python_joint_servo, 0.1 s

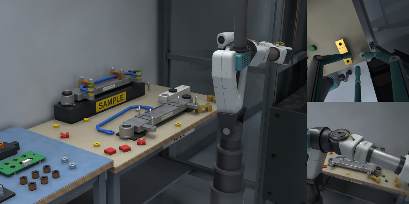R joints 121 112 -109 94 -100 98 -48, 282 -647 912, 0 1 -100, -86 -51 -1, 40, tips 0 -26 199, 23 13 200, -23 13 200. Torso joints 343. Base. Camera -557 1728 1648, 46 -83 -32, -87 -49 0
arm.servo_j([2.107, 1.962, -1.907, 1.638, -1.742, 1.702, -0.833])
arm.gripper.move(0.040)
arm.move_thumb(0.000, -0.026, 0.199)
arm.move_index(0.023, 0.013, 0.200)
arm.move_middle(-0.023, 0.013, 0.200)
torso.move(0.343)
base.move(0.000, 0.000, 0.000)

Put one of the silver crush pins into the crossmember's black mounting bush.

arm.servo_j([2.091, 1.976, -1.900, 1.612, -1.755, 1.687, -0.875])
arm.move_thumb(0.000, -0.027, 0.199)
